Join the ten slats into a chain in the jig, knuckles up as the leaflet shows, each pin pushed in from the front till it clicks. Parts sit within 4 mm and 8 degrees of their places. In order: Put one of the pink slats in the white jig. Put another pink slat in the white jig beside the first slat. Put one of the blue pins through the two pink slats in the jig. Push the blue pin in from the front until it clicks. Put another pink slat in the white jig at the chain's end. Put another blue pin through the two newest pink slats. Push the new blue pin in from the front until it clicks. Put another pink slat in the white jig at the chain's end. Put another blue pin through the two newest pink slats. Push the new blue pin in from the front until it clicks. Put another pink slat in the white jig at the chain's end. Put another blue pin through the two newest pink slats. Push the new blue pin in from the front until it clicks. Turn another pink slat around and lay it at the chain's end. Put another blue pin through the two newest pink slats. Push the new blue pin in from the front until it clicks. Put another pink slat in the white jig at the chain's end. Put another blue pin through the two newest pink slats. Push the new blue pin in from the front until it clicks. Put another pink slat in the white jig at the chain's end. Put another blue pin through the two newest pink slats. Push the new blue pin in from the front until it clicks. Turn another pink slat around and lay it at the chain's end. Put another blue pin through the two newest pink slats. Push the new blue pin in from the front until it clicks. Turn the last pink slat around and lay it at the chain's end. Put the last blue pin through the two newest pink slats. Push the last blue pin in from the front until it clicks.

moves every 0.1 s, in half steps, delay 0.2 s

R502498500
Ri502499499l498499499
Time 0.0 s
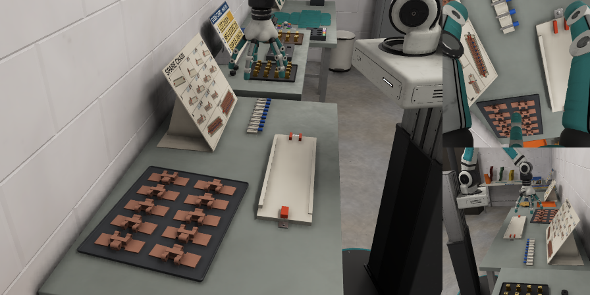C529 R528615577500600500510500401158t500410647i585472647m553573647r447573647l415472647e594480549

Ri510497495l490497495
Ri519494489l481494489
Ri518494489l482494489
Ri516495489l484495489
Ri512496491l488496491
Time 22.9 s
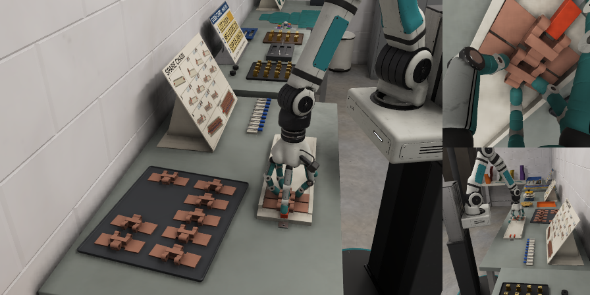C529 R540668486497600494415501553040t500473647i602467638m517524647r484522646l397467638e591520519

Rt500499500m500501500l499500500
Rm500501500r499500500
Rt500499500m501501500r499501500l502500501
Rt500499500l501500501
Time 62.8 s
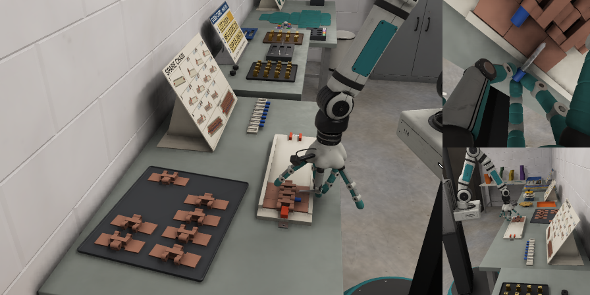C529 R561668485496600500543501590009t500487647i607465634m508510647r493509647l393465634e616518492

hold
hold
hold
R500500498500508500500
R498500493500514500500
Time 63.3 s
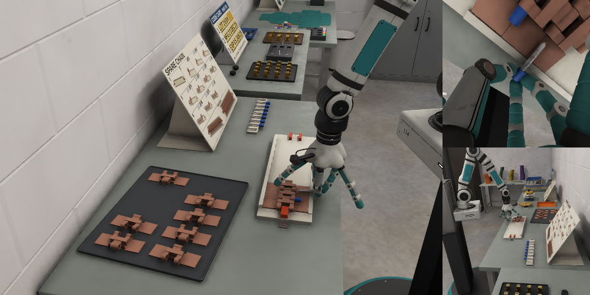C529 R561668486496600500543502590009t500487647i607465634m508510647r493509647l393465634e616518492

R498498493500514500500
R499498496500510500500
R498498500
R496500501
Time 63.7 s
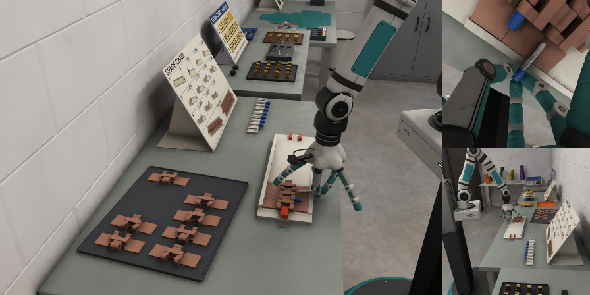C529 R560668484496600501550501587009t500487647i607465634m508510647r493509647l393465634e616518492

R493500502
R493498504
R495498505
R495498503
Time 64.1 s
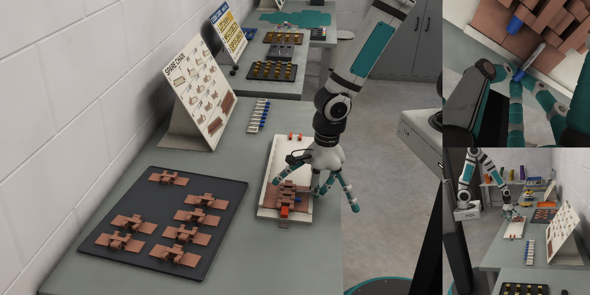C529 R559668484496600501551501586009t500487647i607465634m508510647r493509647l393465634e615519491

hold
hold
hold
R493498504t500503498i499500501m499497498l501501501
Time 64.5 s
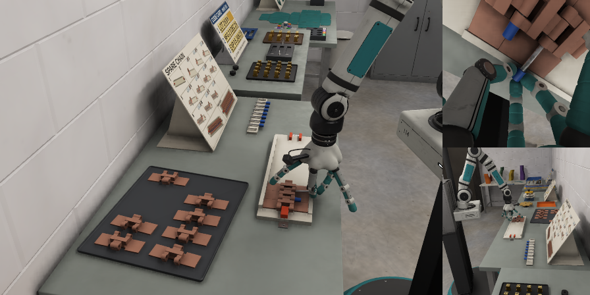C529 R558668484496600501552501586009t500487647i607465634m508510647r493509647l393465634e614519491

R482498506500500498500l502501502
R478500507i499501502l503501502
R478500505t500503499i498501502
R482498506
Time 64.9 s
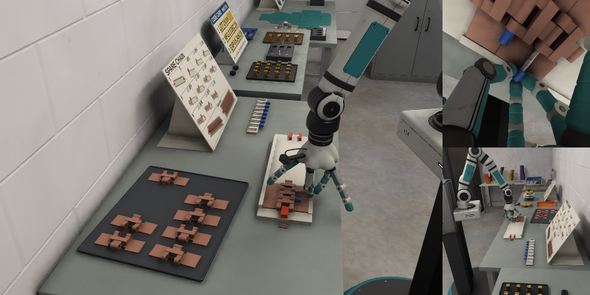C529 R555668485498600501551500586009t500487646i607465634m508510646r493509647l394466635e612520492

R484498504t500502499i499500500
Rt500501499i502499499m500499499r502499499
R495498503t500499500m501500500r501500499
hold
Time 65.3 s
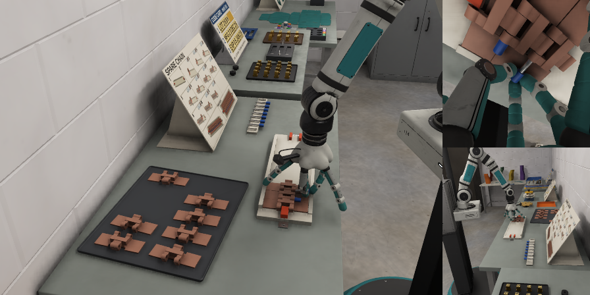C529 R553668485498600501551500586010t500487646i605466636m507511646r491510647l396466636e610521492

Rt500499500m501501500r501500499
Rt500498500m501501500r501500499
Rt500497500m503503500r500502499
Rr500503499
Rr501502499
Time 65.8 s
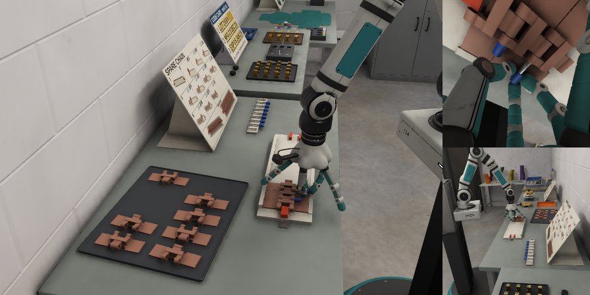C529 R552668486497600501551500586014t500485646i607465635m508512646r489511647l396466636e610521492

hold
R504500501498498500500
R515498500499486498500
R527498501499472496500l499500499
